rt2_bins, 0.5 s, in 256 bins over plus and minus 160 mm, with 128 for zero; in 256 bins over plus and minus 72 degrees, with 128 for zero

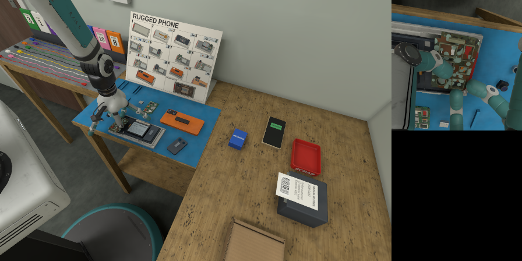R 403 187 23, 0 0 -100, 40 92 0, 25, tips 0 -21 132, 108 -35 134, 12 16 133, -12 16 132, -106 -34 135. Base. Camera 235 -355 604, 47 40 -79, 69 -72 4

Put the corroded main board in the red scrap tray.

0 128 128 139 128 128 128 220 128 128 128 125 129 129 128 128 128 128 128 128 129 128 128 128 128 128
